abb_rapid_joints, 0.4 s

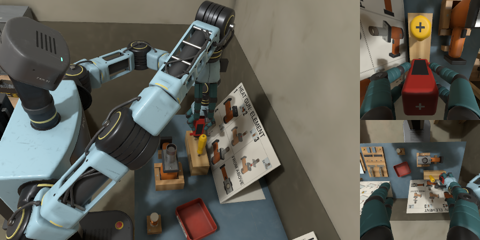R joints 136 -11 -103 37 135 -112 -38, 447 49 477, 0 0 -100, 0 100 0, 112, tips 19 -66 131, 19 66 131, -19 66 131, -19 -66 131. L joints 86 45 -83 91 87 -94 46, 519 217 172, 0 0 -100, -100 -1 0, 34, tips 19 25 130, 19 -25 130, -19 -26 131, -19 26 130. Torso joints 734. Base. Camera 291 -455 946, 14 66 -73, 99 -12 9
T_ROB_R: MoveAbsJ [135.5,-11.3,-103.4,36.9,135.3,-112.3,-38.0], vmax, fine, tool0;
T_ROB_R: g_MoveTo 111.7;
T_ROB_R: Set_thumb [18.6,-65.9,131.2];
T_ROB_R: Set_index [18.6,65.7,131.2];
T_ROB_R: Set_middle [-18.6,65.7,131.2];
T_ROB_R: Set_ring [-18.6,-65.7,131.2];
T_ROB_L: MoveAbsJ [86.5,45.3,-83.1,91.0,87.5,-94.5,46.1], vmax, fine, tool0;
T_ROB_L: g_MoveTo 33.6;
T_ROB_L: Set_thumb [18.8,24.6,129.8];
T_ROB_L: Set_index [18.6,-25.2,130.4];
T_ROB_L: Set_middle [-18.6,-26.3,130.7];
T_ROB_L: Set_ring [-18.6,25.7,130.5];
Set_torso [733.7];
Set_base [0.0,0.0,0.0];

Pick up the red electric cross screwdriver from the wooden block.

T_ROB_R: MoveAbsJ [135.3,-9.8,-103.2,39.0,136.0,-111.5,-36.3], vmax, fine, tool0;
T_ROB_R: g_MoveTo 101.7;
T_ROB_R: Set_thumb [18.6,-53.9,131.2];
T_ROB_R: Set_index [18.6,53.7,131.2];
T_ROB_R: Set_middle [-18.6,53.7,131.2];
T_ROB_R: Set_ring [-18.6,-53.7,131.2];
T_ROB_L: MoveAbsJ [88.3,45.2,-83.1,90.7,88.8,-95.7,46.1], vmax, fine, tool0;
T_ROB_L: g_MoveTo 17.5;
T_ROB_L: Set_thumb [19.0,8.9,125.5];
T_ROB_L: Set_index [18.6,0.3,121.3];
T_ROB_L: Set_middle [-18.6,1.0,120.7];
T_ROB_L: Set_ring [-18.6,-1.4,120.5];
Set_base [-0.1,-0.1,0.0];
